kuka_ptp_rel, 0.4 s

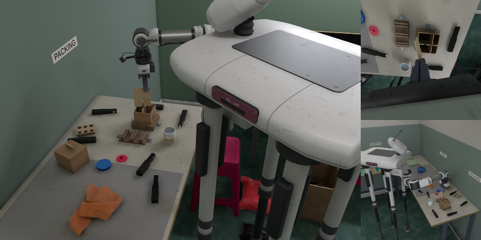R joints 57 110 -82 112 -68 90 -1, 676 23 212, 0 0 -100, 85 -53 0, 1. Torso joints 615. Base. Camera -415 649 915, 66 -49 -57, -60 -80 -2

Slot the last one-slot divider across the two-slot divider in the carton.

PTP_REL {A1 -0.43, A2 -2.22, A3 0.27, A4 -1.72, A5 -1.74, A6 1.64, A7 13.12}
GRIP(0.2)
